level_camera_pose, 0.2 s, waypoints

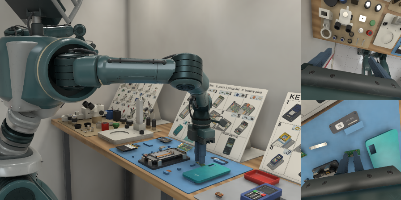R 184 396 1050, 0 100 0, 42 -1 -91, 16. L -357 120 1551, 0 100 0, 60 0 -80, 110. Base. Camera 415, 0 17 99, 100 -1 0
R546599512500600500542499409016 L411530638500600500560500420110 B500500500

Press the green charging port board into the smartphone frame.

R546596513500600500542500409016
